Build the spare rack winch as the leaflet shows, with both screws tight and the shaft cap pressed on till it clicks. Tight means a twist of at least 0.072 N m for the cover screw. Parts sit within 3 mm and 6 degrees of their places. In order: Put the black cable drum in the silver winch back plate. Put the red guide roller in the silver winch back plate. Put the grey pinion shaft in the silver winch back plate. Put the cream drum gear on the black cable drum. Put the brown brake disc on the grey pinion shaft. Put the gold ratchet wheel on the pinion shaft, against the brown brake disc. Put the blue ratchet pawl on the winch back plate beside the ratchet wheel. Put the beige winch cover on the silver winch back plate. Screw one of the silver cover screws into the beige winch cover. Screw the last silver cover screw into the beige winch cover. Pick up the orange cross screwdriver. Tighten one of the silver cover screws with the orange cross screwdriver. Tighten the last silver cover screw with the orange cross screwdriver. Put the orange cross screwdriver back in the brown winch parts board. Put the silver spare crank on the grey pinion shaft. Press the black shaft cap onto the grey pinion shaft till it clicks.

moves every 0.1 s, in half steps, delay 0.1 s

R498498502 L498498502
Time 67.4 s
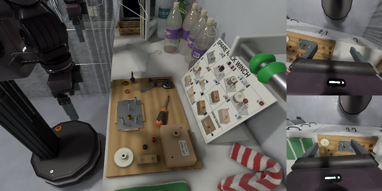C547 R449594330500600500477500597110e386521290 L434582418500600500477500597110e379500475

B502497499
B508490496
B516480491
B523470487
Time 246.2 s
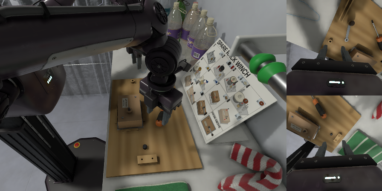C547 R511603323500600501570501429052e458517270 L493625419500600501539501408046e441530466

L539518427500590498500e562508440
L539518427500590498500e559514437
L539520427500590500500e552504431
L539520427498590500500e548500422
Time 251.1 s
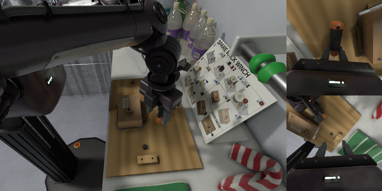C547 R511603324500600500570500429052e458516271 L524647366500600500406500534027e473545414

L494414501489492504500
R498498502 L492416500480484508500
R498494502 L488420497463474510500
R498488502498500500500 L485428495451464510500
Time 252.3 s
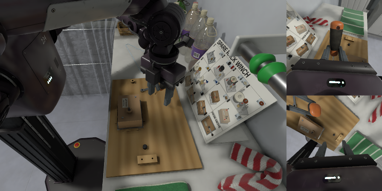C547 R513589334500600499571500429052e457511281 L521611363532552421407501463027e446565473

R512482595e507488600 L497486505451460471500
R513490591e506498595 L495490505462464475500
R512494578 L495494503477474483500
R508498565 L496496501488482489500
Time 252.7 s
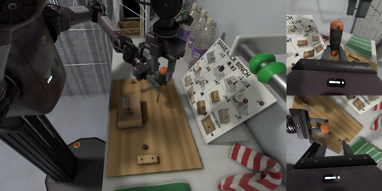C547 R516585355500600499571499429052e459509302 L520608365563513424423500436027e436579479

R506500546
R502500529 L497500497498496500500
R499498514
hold
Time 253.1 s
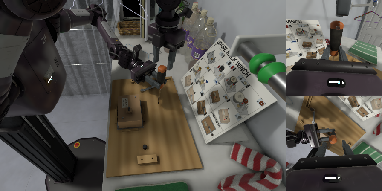C547 R518585367500600499571499429052e460511313 L520608366570506429429499430027e435582478

R498498498
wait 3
R497500497
hold
hold
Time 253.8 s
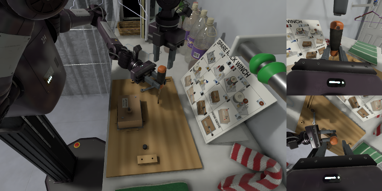C547 R518585368500600499571499429052e460511314 L520608366570506429429499430027e435582478

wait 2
R497498495 L499498496
R497500493 L497498493
R497500493
hold
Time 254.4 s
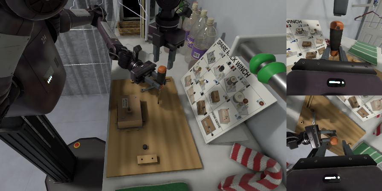C547 R518585367500600499571499429052e460511313 L520608365570506429429499430027e436583478

L498498498
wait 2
R497504497
R497512497
R498526498
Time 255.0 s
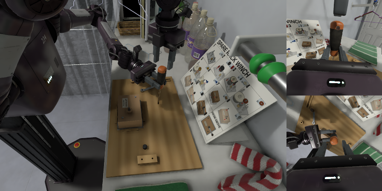C547 R518585367500600499571499429052e460511313 L520608365570506429429499430027e436583478

R498540500502500500500
R496550499
R497550497
R497544497
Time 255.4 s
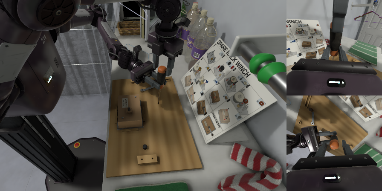C547 R518594367500600500571500429052e464514310 L520608365570506429429499430027e436583478

R497536497
R498522498
R498508498
hold
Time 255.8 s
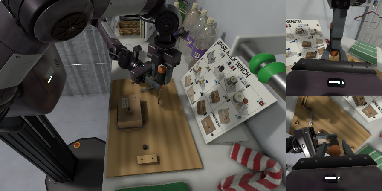C547 R518602367500600500571500429052e467518309 L520608365570506429429499430027e436583478

hold
R497500497500500500460
R497500497500500500460
R497498497500500500460
hold
R498498498500500500460
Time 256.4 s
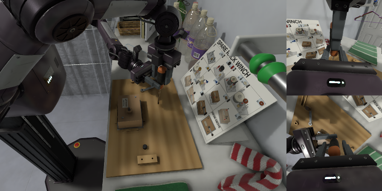C547 R518602367500600500571500429050e468518309 L520608365570506429429499430027e436583478

R498500498500500500465
hold
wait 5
L497498497500500498525
hold
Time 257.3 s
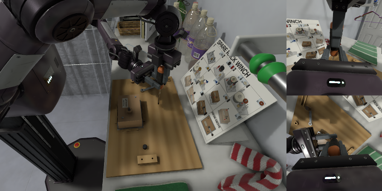C547 R518602367500600500571500429029e468518309 L520608365570506429429499430027e436583478

L491498502
L486498509
L470498524502502498500
L461500539
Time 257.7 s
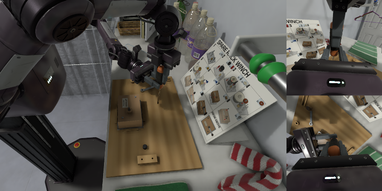C547 R518602367500600500571500429029e468518309 L519608366570506429429499430034e435582479

L464500543504502501500
R497496497 L476498546505504505500
R493488494500496498500 L499498551510506510500
R488478491500488498500 L520498558519510514500
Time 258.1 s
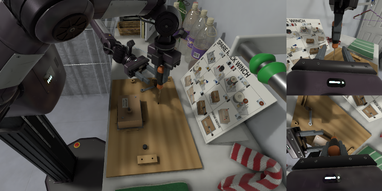C547 R518602367500600500571500429029e468518309 L512608376569509428428500431052e423578485

R474470486502468500500 L533498565526514520500
R457466480500448500500 L538500568531516525500
R440474475500430500500 L540498570533514526500e525468497
R429488470500418500500 L538498568533514526500e541468491
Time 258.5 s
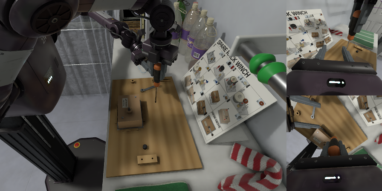C547 R512596365501600500585499448029e463513304 L519608390558532425421501439052e418570487

R425498467500414500500 L532498558530512521500e544472485
R427500468500412502500 L525498546525510516500
R427498468500410502500 L516498530516506510500
R427500470500412500500e472488459 L507498514509504506500
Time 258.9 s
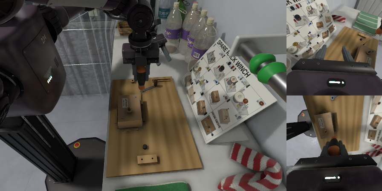C547 R497595358501600500599499511029e455506293 L526607404545556430416501446052e425564485

R432510473500420500500e484496462 L501500504
R442520475500432500500
R457526480500448502500
R470526487500464502500e508510490
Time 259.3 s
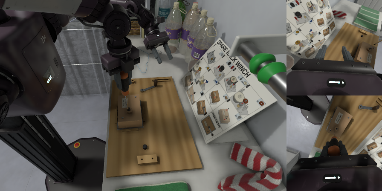C547 R482598352501600501574499567029e449504284 L528607406542560432415500448052e428563484

R481518492500480500500e516514491
R493508494500492500500e515512495
R497502495500498500500e510508500
R497500497
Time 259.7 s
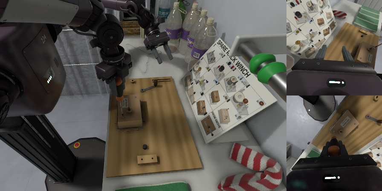C547 R478602351500600500561500579029e451506282 L528608406542560432415500448052e428563484

hold
hold
hold
hold
hold
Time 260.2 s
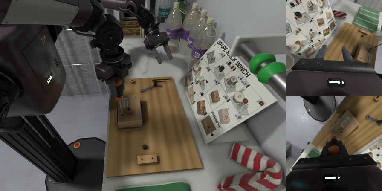C547 R478602351500600500561500579029e451506281 L528607406542560432415500448052e428563484

R497500497
R496504499
R496510499
R497514497
R497514497
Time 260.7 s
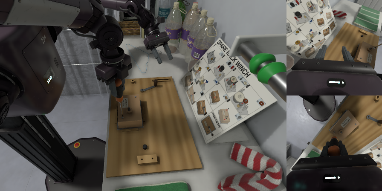C547 R478604351500600500561500579029e452507282 L528607406542560432415500448052e428563484

R497510497
R498508498500506500500
R498508498500516500500
R498506500500532500500
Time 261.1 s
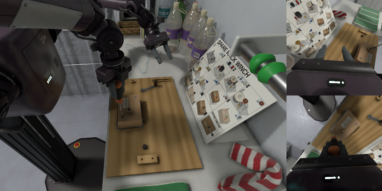C547 R478605351500600500562500578029e453507282 L528607406542560432415500448052e428563484

R499506496502550500500
R499504496502560500500
R498504500500562500500
R498504500500564500500
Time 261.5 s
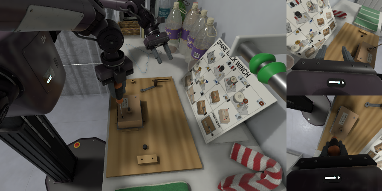C547 R478605351500600500585500553029e455509281 L528608406542560432415500448052e428563484

R496504499500564498500
R497504495502562498500
R501504496502562500500
R499504496502564500500
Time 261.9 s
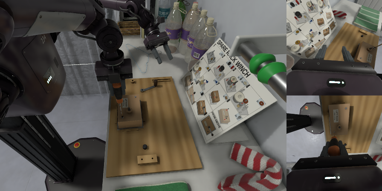C547 R478605351501600500600499508029e458512280 L528608406542560432415500448052e428563484

R498504498500564500500
R498502498500562500500
R498502498500562500500
R498504498500564500500
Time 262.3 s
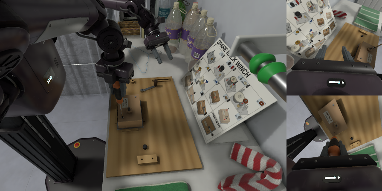C547 R478606351500600500592500461029e461515279 L528608406542560432415500448052e428563484

R498504498500564500500
R498504498500562500500
R500504498500562500500
R500504498500564500500
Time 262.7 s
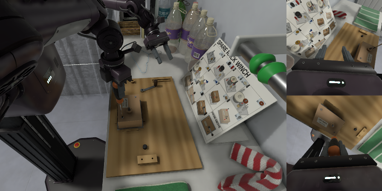C547 R478606351500600500564500423029e463517279 L528607406542560432415500448052e428563484

R499504494502564500500
R499506494502562500500
R498504498500562500500
R499504496500564500500
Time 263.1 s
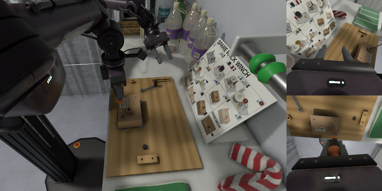C547 R478606351500600501521501402029e465520278 L528607406542560432415500448052e428563484

R498504498500564500500
R499504496500564500500
R499506496500564500500
R499506496500564500500
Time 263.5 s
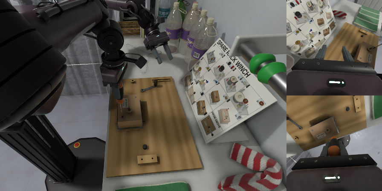C547 R479606351500600500474500404029e467523278 L528608406542560432415500448052e428563484

R499506496500564500500
R498504498500556500500
R498504498500540500500
R498504498500528500500
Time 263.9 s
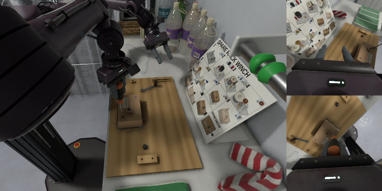C547 R479606351500600500435500424029e469525277 L528607406542560432415500448052e428563484

R498504498500526500500
R498506498500526500500
R497506497500524498500
R497504493502524498500
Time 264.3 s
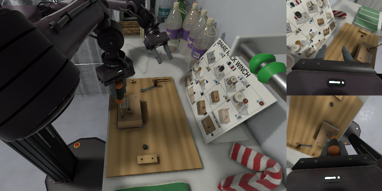C547 R479606351500600500423500437029e469526278 L528607406542560432415500448052e428563484

R499504494502526500500
R498504498500526500500
R498504498500526500500
R498498500500500500500
